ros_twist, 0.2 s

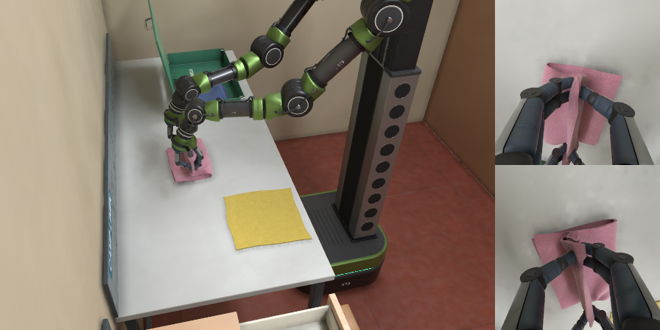R 685 -65 859, -16 0 -99, -99 2 16, 1, tips 0 -8 141, 12 9 145, -12 11 145. L 676 98 858, -16 0 -99, 98 8 -16, 1, tips 0 7 141, 12 -11 145, -12 -12 145. Base. Camera 789 1395 1953, -19 -74 -65, -97 24 1

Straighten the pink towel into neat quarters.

right_twist: {linear: {x: 0.004, y: 0.000, z: -0.052}, angular: {x: 0.02, y: 0.05, z: 0.00}}
right_gripper: {position: 0.000}
right_thumb: {thumb_x: 0.000, thumb_y: 0.000, thumb_z: 0.000}
right_index: {index_x: 0.000, index_y: 0.000, index_z: 0.000}
right_middle: {middle_x: 0.000, middle_y: 0.000, middle_z: 0.000}
left_twist: {linear: {x: 0.002, y: 0.002, z: -0.052}, angular: {x: -0.02, y: 0.04, z: 0.00}}
left_gripper: {position: 0.000}
left_thumb: {thumb_x: 0.000, thumb_y: 0.000, thumb_z: 0.000}
left_index: {index_x: 0.000, index_y: 0.000, index_z: 0.000}
left_middle: {middle_x: 0.000, middle_y: 0.000, middle_z: 0.000}
cmd_vel: {linear: {x: 0.000, y: 0.000}, angular: {z: 0.00}}
